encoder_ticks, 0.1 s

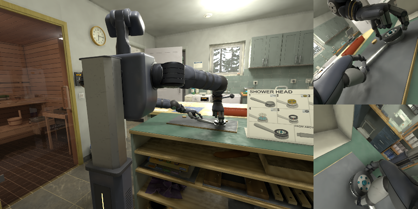R joints 80 40 -97 43 -86 113 -1, 528 -450 48, -1 0 -100, -100 -7 1, 78, tips 15 0 124, 24 94 125, 6 94 126, -10 41 57, -22 41 51. L joints 63 -10 -88 57 31 -28 39, 579 -269 19, 23 -29 -93, -59 72 -36, 0, tips 33 -78 95, 28 -109 122, 5 -40 64, -10 -38 59, -22 -37 55. Torso joints 764. Base. Camera -569 -385 345, 92 34 -16, 34 -94 -3
2964,2504,939,2537,1071,3331,2034,78,15,0,124,24,94,125,6,94,126,-10,41,57,-22,41,51,2764,1935,1047,2696,2401,1729,2495,0,33,-78,95,28,-109,122,5,-40,64,-10,-38,59,-22,-37,55,764,0,0,2048

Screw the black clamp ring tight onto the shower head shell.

2987,2534,897,2674,982,3300,1893,83,15,-2,124,24,95,125,6,96,125,-10,40,64,-22,40,55,2766,1932,1040,2688,2416,1724,2487,0,33,-78,95,27,-99,125,5,-40,64,-10,-38,59,-21,-37,55,764,0,0,2048
